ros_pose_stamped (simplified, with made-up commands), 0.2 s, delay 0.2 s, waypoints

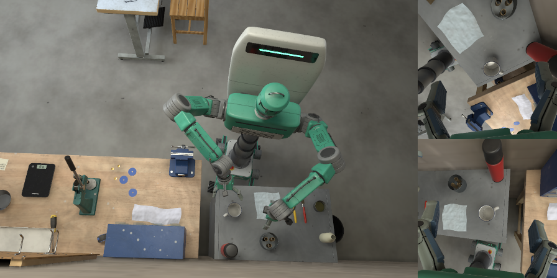R 525 -123 425, 50 28 -82, 2 -95 -31, 116. L 566 95 378, -1 1 -100, 98 -18 -1, 116. Base. Camera 785 -237 1865, -36 -2 -93, -16 99 4
right_pose: {position: {x: 0.5252, y: -0.1228, z: 0.4250}, orientation: {x: -0.954, y: 0.030, z: -0.257, w: 0.153}}
right_gripper: {position: 0.1160}
left_pose: {position: {x: 0.5664, y: 0.0949, z: 0.3777}, orientation: {x: -0.768, y: -0.641, z: 0.001, w: 0.006}}
left_gripper: {position: 0.1160}
base: {forward: 0.0000, left: 0.0000, turn_left: 0.000}

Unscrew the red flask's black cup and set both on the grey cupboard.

right_pose: {position: {x: 0.6026, y: -0.1010, z: 0.3044}, orientation: {x: -0.917, y: -0.034, z: -0.373, w: 0.139}}
left_pose: {position: {x: 0.6074, y: 0.0665, z: 0.3299}, orientation: {x: -0.895, y: -0.447, z: 0.000, w: 0.002}}
base: {forward: 0.0001, left: 0.0004, turn_left: -0.001}
